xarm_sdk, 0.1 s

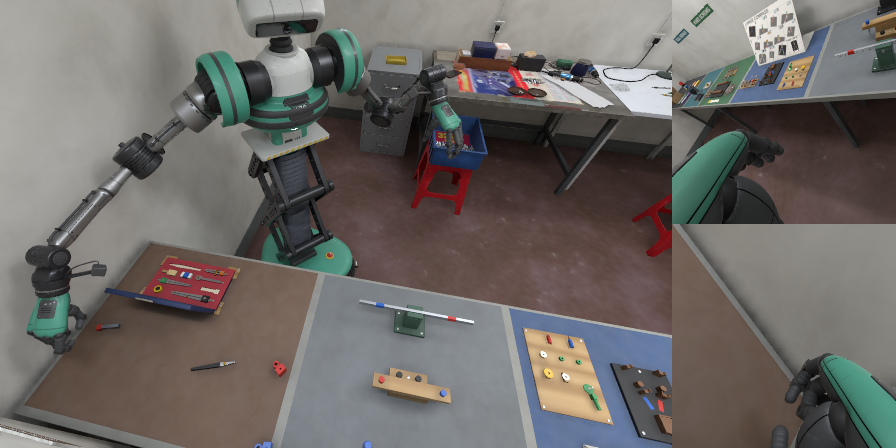R 307 -789 891, -5 -10 -99, 87 -49 1, 14, tips 17 27 106, 17 67 108, 6 44 74, -10 40 66, -21 39 60. L 398 358 1086, 1 0 -100, -100 0 -1, 96, tips 15 12 123, 21 -106 124, 4 -106 125, -13 -107 122, -28 -104 102. Base. Camera 911 -431 1659, -54 39 -74, 57 82 2
right.set_servo_cartesian([306.8, -789.4, 890.6, 179.7, 6.1, 60.6])
right.set_gripper_position(121)
right.move_thumb(17.2, 26.8, 106.2)
right.move_index(17.2, 67.4, 107.8)
right.move_middle(6.4, 43.7, 74.4)
right.move_ring(-9.7, 40.2, 66.0)
right.move_little(-21.1, 38.8, 59.8)
left.set_servo_cartesian([397.6, 357.5, 1085.5, -179.6, 0.0, -89.9])
left.set_gripper_position(850)
left.move_thumb(15.0, 12.0, 123.1)
left.move_index(21.1, -105.7, 124.2)
left.move_middle(4.0, -106.2, 125.3)
left.move_ring(-12.5, -106.9, 121.5)
left.move_little(-28.1, -104.4, 102.2)
base.move(0.0, 0.0, 0.0)

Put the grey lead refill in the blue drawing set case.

right.set_servo_cartesian([277.8, -792.0, 882.3, 179.6, 7.2, 62.1])
right.set_gripper_position(123)
right.move_thumb(17.1, 26.5, 106.8)
right.move_index(17.1, 67.4, 107.8)
right.move_middle(6.3, 43.7, 74.5)
right.move_ring(-9.7, 40.3, 65.6)
right.move_little(-20.8, 38.8, 59.9)
left.set_servo_cartesian([396.9, 357.8, 1085.8, -179.6, 0.0, -89.9])
base.move(-0.3, 0.0, 0.0)
